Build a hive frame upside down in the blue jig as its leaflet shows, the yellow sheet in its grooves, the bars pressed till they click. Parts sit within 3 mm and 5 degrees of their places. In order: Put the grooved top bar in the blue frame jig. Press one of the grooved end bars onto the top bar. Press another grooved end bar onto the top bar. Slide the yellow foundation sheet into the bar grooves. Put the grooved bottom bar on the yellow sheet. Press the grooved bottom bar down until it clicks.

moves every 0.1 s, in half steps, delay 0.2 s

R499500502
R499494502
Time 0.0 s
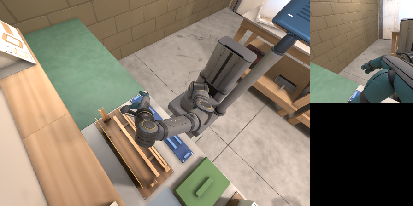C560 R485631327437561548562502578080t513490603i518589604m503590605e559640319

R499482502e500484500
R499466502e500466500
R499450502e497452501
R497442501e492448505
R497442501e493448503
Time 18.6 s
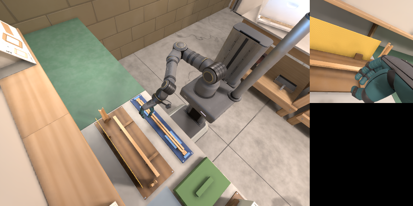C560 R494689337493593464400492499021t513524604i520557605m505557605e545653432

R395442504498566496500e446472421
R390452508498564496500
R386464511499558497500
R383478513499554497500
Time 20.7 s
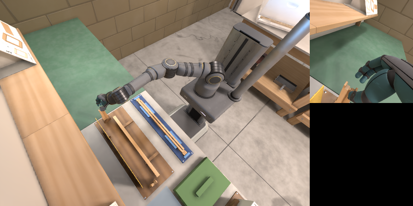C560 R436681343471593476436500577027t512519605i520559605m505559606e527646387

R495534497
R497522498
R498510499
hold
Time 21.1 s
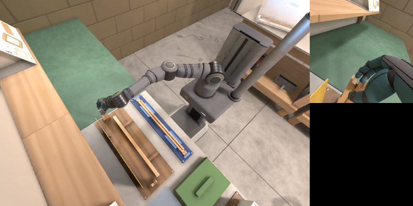C560 R435687342471593477436500577027t512519605i520559605m505559606e527648386

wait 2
Rt500506500i500495500m500494500
hold
Rt500506500i500495500m500494500
Rt500505500i500495500m500494500
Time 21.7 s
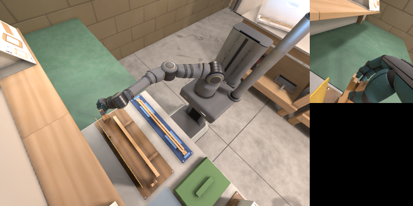C560 R435688342471593477436500577023t513522605i520557605m505557606e527649385

Rt500505500i500495500m500494500
Rt500505500i500495500m500494500
Rt500505500i500494500m500494500
Rt500500499i500494500m500499499
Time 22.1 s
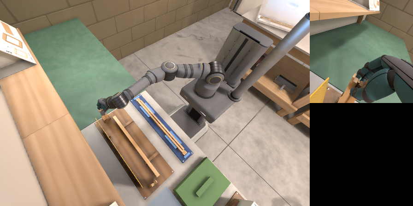C560 R435688342471593477436500577010t513528605i520551605m505549606e527649385

Ri500494500
Rt502520492i498492496m499490494
Rt505538480i496485492m499482490
Rt508547467i494479486m498477485
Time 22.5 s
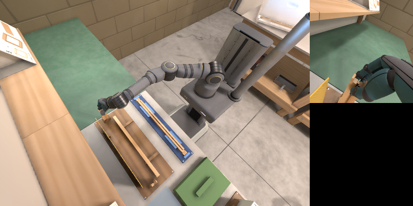C560 R435688342471593477436500577007t512527604i521546606m505548605e527649385

Rt508545468i494478487
Rt508543468m498476484
hold
hold
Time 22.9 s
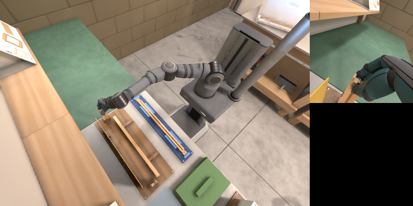C560 R435688342471593477436500577002t513531604i520547605m506547605e527649385

R500490500
R500476500
R500452500
R505436503e502478504
R531440522e504480550
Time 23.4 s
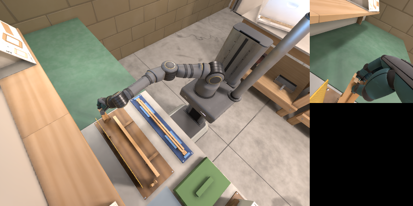C560 R435684342471593477436500577002t513531604i520547605m506547605e527647385

R561456546499498502500e506490599
R584478565e517496629
R595492570498496499500e529504630
R600502573499496497500e540506623
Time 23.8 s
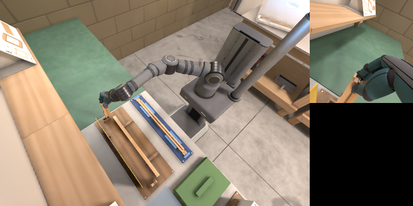C560 R444675349470592476435499576002t513532604i521547605m506547605e529644400

R600504573e546510610
R600504573501496498500e555512604
R600504573e562510596
R600504573499496497500e571512593
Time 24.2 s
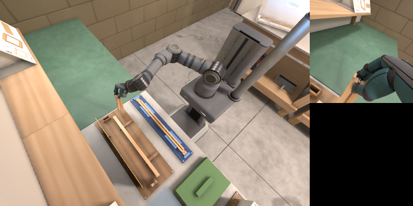C560 R463675362471592475434499575002t513532604i521547605m506547605e537646421

R598506570499496497500e574512581
R583514560e570520568
R567522547
R539526528
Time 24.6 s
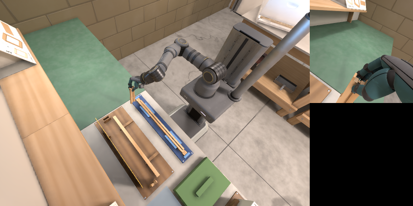C560 R480676375471592474432499573002t513532604i521547605m506547605e550648437

R519526512
R503518502501498498500
hold
R500502500501500498500
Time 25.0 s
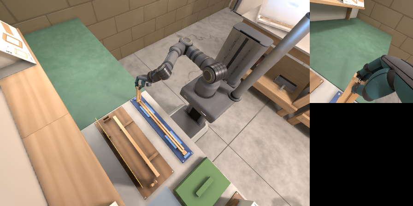C560 R486681379472592474431500573002t513532604i521547605m506547605e556651441

hold
Rt508542470m497475483
hold
R498500499503504499500
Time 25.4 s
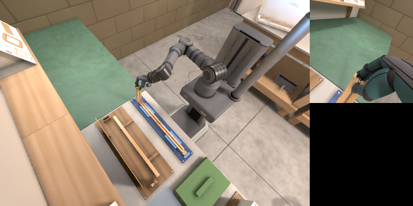C560 R486681379473593474431500573002t513532604i521547605m506547605e556651441

R498502499506510499500
R498502496508514498500
R498502496508514498500e479476484
R498506496
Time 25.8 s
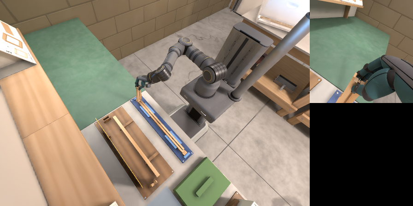C560 R486681379472594478435498576002t513531604i520547605m506547605e553649439

R498508499e496480495
R498510499e502486501
R500512500
R501514498
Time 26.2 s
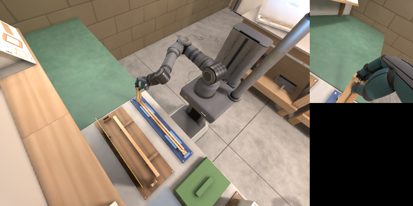C560 R485683379472594482438497578002t513531604i520547605m506547605e552646438

R501512498
R498514499
R498514499
R500514500
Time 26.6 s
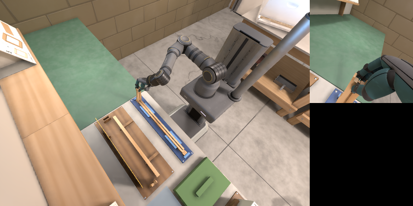C560 R485685378472594482438497578002t513531604i520547605m506547605e552646438

R500512500
R500512500
R498518499
R498522499
